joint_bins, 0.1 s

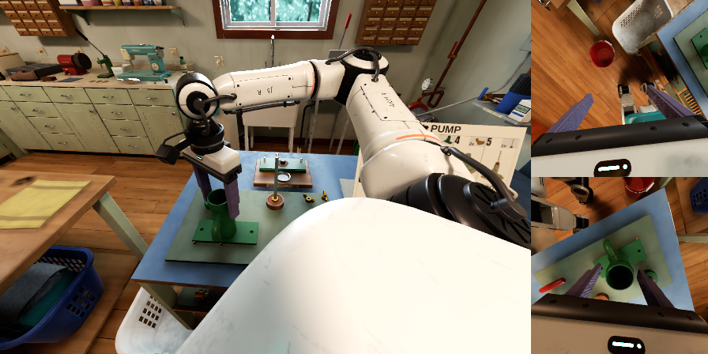R joints 113 61 -107 117 -79 88 -33, 396 -268 136, 0 0 -100, 100 -4 0, 85. L joints 119 43 -82 115 122 -105 78, 338 158 288, 0 0 -100, 0 -100 0, 128. Torso joints 376. Base. Head -55 40. Camera 119 -69 494, 44 -62 -65, -82 -58 0

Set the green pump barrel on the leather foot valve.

125 128 128 128 126 127 128 169 128 128 128 128 128 128 128 255 128 128 128 128 128 128
